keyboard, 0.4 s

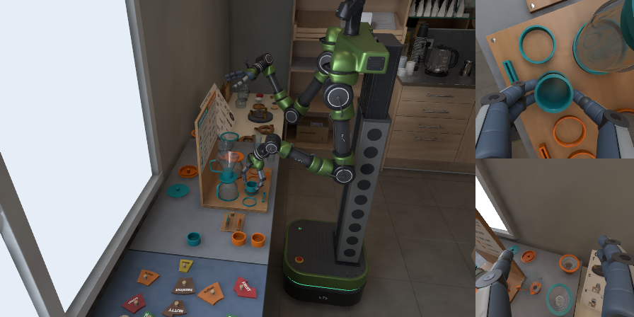R -39 678 1915, -91 34 -25, -27 0 96, 126, tips 0 -75 146, 12 74 147, -12 74 147. L 60 1016 1428, -14 97 -21, -83 0 55, 48, tips 0 33 145, 12 -33 147, -12 -33 147. Base. Camera 1075, 0 52 85, 100 1 0

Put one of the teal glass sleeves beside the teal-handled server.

L> f11 x15
